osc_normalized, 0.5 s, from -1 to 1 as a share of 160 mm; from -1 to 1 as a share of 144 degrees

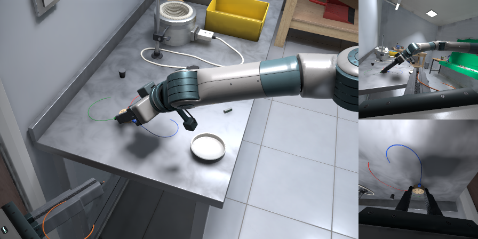R 838 13 29, 62 29 -73, -43 91 0, 39. L 561 175 154, 28 -96 0, -90 -26 34, 7. Camera 173 229 717, 61 -34 -71, -44 -90 6

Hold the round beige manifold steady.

[-0.437, 0.149, -0.029, -0.001, 0.001, -0.024, 0.55, 0.000, 0.000, 0.000, 0.000, 0.000, 0.000, 1.00]
